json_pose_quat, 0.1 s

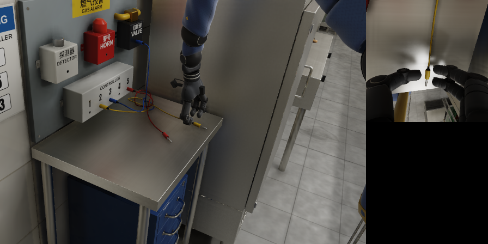R -34 -882 30, -19 5 -98, -91 -38 16, 23, tips 0 -24 159, 15 22 160, -15 22 160. Base. Camera 818 -37 701, -60 -63 -50, -77 62 13
{"arm": {"position": [-0.034, -0.882, 0.030], "rotation": [0.033, 0.826, -0.554, -0.093], "gripper": 0.023, "thumb": [0.000, -0.024, 0.159], "index": [0.015, 0.022, 0.160], "middle": [-0.015, 0.022, 0.160]}, "base": [0.000, 0.000, 0.000]}

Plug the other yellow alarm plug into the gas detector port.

{"arm": {"position": [-0.037, -0.880, 0.026], "rotation": [0.034, 0.825, -0.556, -0.093], "middle": [-0.015, 0.023, 0.160]}}
